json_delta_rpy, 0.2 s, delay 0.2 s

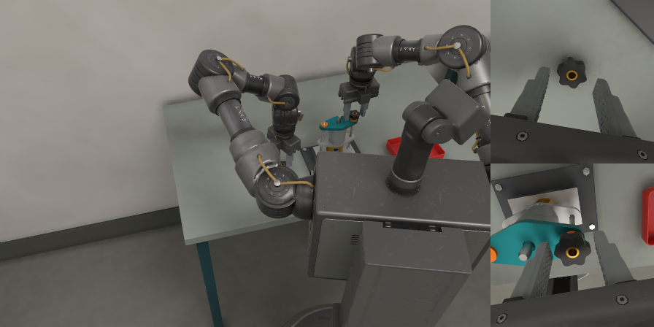R 529 49 195, 0 0 -100, 41 -91 0, 46. L 450 266 46, 0 0 -100, -70 -72 0, 48. Base. Camera -578 223 1172, 66 11 -74, 12 -99 -4

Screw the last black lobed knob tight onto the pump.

{"right": {"rotation": {"roll": 0.0, "pitch": 0.0, "yaw": 24.4}}}
